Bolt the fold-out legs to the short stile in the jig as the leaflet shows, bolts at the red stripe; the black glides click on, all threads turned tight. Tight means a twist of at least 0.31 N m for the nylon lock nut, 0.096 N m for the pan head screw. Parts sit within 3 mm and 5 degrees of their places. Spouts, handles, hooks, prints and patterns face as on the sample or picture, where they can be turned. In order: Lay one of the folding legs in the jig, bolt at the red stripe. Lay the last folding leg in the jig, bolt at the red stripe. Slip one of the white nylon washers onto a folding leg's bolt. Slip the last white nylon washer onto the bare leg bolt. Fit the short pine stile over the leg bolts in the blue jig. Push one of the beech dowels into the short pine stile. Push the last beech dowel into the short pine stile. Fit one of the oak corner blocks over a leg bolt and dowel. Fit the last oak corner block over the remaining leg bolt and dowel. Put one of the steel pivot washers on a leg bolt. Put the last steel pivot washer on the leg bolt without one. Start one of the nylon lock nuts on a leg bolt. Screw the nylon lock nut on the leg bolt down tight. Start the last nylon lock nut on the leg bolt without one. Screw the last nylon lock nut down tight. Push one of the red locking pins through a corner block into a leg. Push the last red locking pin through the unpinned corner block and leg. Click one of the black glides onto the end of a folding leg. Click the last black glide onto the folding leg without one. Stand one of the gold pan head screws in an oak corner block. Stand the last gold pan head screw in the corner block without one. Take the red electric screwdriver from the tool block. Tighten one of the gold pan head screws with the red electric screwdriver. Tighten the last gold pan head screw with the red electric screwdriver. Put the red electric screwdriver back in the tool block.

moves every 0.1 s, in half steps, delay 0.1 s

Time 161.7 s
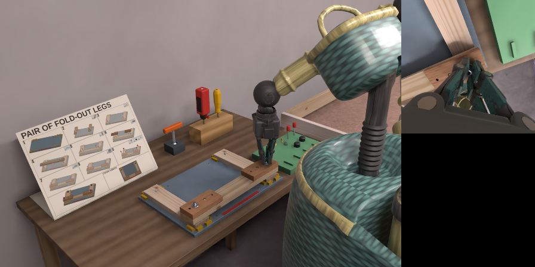C528 R549693573500600499599500488009e648566564

R498498500500610498500
R500498500500610500500
R500498500500610500500
R500498500500582498500
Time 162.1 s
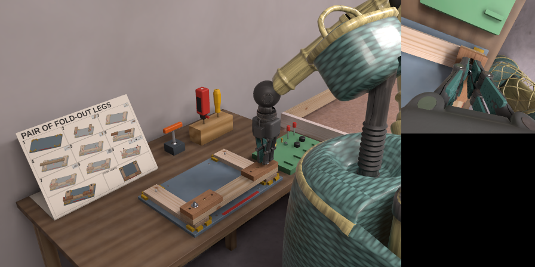C528 R549693573499600500559500420009e638555554

R500498500500538498500
hold
R500498502500500500500
R498498500500500500511
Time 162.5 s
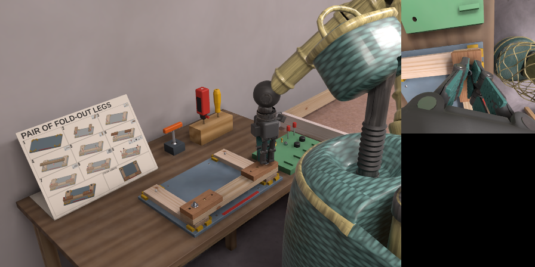C528 R549693573500600500536500407009e635553551

R498498500500472500500
R500498500500426498500
R502500500500396498500
R500500500500388500500
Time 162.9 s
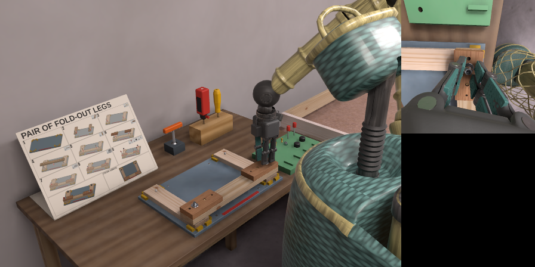C528 R549692573501600500566500425020e642559558

R500500500500386500500
R500500498500388500500
R500500500500388502500
R498500500500386502500
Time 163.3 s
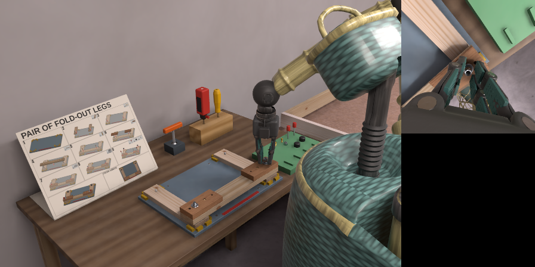C528 R549692573500600500600500498020e652571568

R500500498500390500500
R500500498500390500500
R498500500500392500500
R500500500500392500500
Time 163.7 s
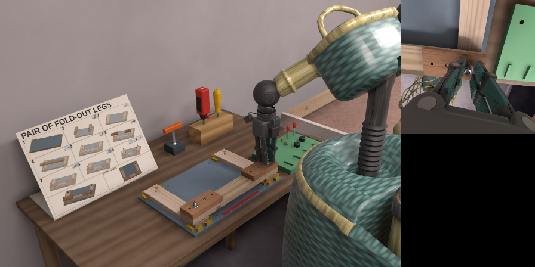C528 R549692573500600500569500572020e657582574

R500500500500394500500
R500500498500394500500
R498500500500392500500
R498500500500392500500
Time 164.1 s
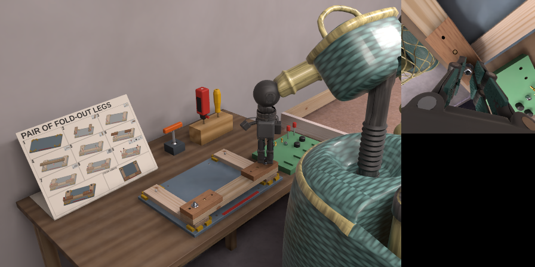C528 R549692573500600500497500600020e661590578

R500500500500394500500
R500500498500392500500
R500500498500392500500
R500500500500392500500
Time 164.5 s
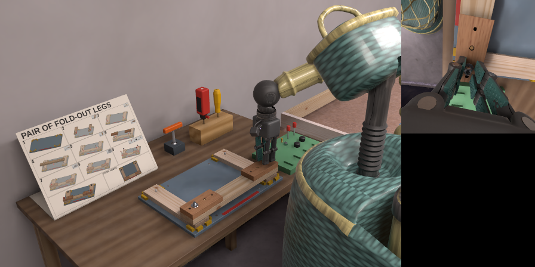C528 R549692573500600500426500568020e663596581

R498500500500392500500
R498500500500392500500
R500500500500394500500
R500500500500394500500
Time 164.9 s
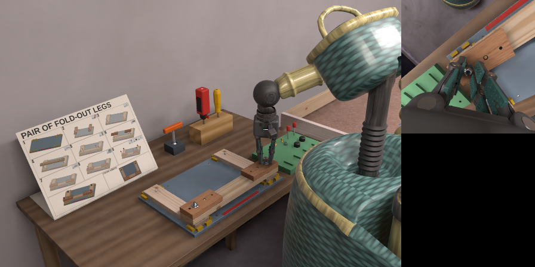C528 R549692573500600500400500495020e665602583

R500500500500396500500
R498500500500426500500
hold
hold
